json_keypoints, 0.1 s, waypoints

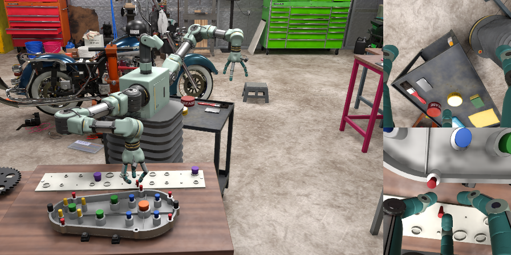R 214 -531 1086, 0 -1 -100, -100 -4 0, 34, tips 0 -25 146, 22 12 147, -22 13 147. L 413 435 1299, 0 0 -100, 0 -100 0, 142, tips 0 82 147, 71 -41 147, -71 -41 147. Base. Camera 840 -1623 1909, -29 86 -42, 94 33 1
{"right": {"points": [213.5, -530.5, 1205.9, 241.0, -530.3, 1085.9, 186.6, -532.4, 1085.8], "thumb": [0.0, -25.1, 146.2], "index": [22.2, 12.4, 147.0], "middle": [-21.7, 12.6, 146.7]}, "left": {"points": [413.6, 435.4, 1419.5, 413.5, 354.3, 1299.5, 413.4, 516.4, 1299.4], "thumb": [0.0, 82.0, 146.6], "index": [71.1, -41.0, 146.5], "middle": [-71.1, -41.0, 146.5]}, "base": [0.0, 0.0, 0.000]}

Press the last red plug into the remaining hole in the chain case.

{"right": {"points": [193.4, -475.5, 1186.0, 221.2, -474.7, 1066.1, 166.5, -476.4, 1065.9], "thumb": [0.0, -25.2, 145.8], "index": [22.8, 12.9, 146.2], "middle": [-21.2, 12.5, 146.1]}, "left": {"points": [414.1, 434.3, 1419.7, 414.1, 353.2, 1299.8, 414.0, 515.3, 1299.7]}, "base": [0.3, 0.1, 0.001]}
